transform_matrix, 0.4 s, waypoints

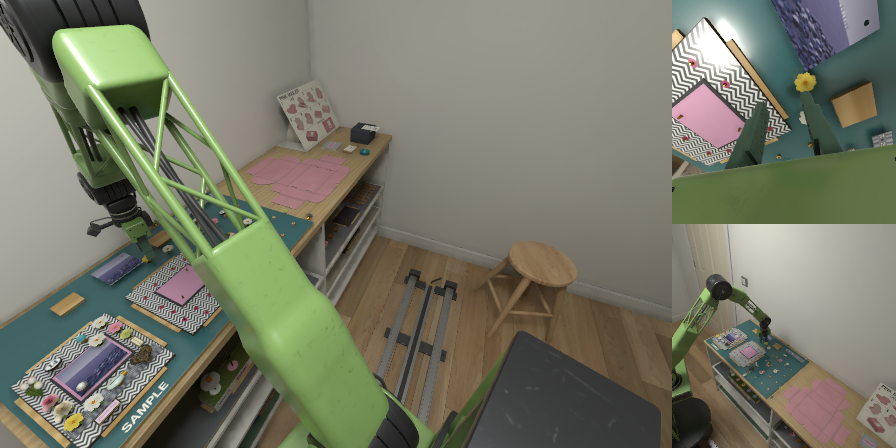R 817 54 65, -1 0 -100, 100 0 -1, 42. Base. Camera -2 131 671, 52 -58 -63, -74 -67 0
matrix: 0.001 1.000 -0.009 0.817 1.000 -0.001 0.002 0.054 0.002 -0.009 -1.000 0.065; gripper: 0.042
base: 0.000 0.000 0.000

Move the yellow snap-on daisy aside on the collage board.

matrix: 0.068 0.998 -0.004 0.849 0.998 -0.068 -0.001 0.059 -0.001 -0.004 -1.000 0.050
